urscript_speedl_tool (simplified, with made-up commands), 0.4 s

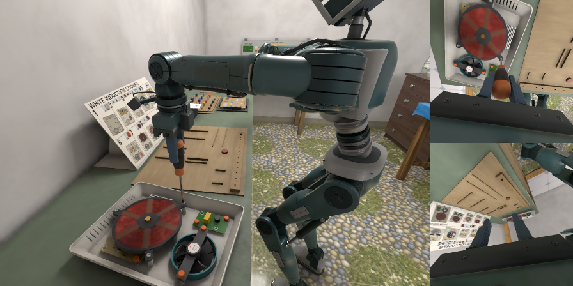R 176 253 1090, -41 70 -59, 83 1 -56, 46. L -98 282 471, 1 100 0, 25 0 97, 29. Base. Camera 1275, 0 47 88, 100 1 0

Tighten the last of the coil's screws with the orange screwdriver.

right: speedl(in_tool([0.000, 0.000, 0.000, 0.00, 0.00, 0.00]), a=5)
right: rq_move(147)
left: speedl(in_tool([0.000, -0.002, -0.010, 0.00, 0.00, -0.53]), a=5)
left: rq_move(218)
set_base([0.000, 0.000, 0.000])
